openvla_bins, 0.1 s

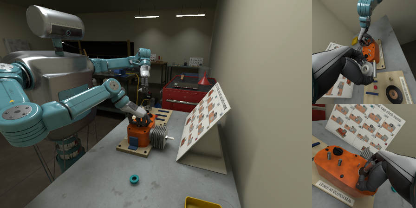R -76 105 660, 4 83 56, 95 14 -27, 16, tips 17 25 106, 17 67 108, 6 44 67. L -72 -91 840, -3 93 36, -20 -36 91, 49, tips 14 -13 124, 24 -80 126, 6 -75 125. Base. Camera 430, 3 -93 -37

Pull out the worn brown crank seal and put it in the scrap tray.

128 127 128 128 128 128 2 128 128 128 128 128 128 128 128 128 128 128 128 128 128 128 92 129 128 128 128 128 128 128 128 128 128 128 128
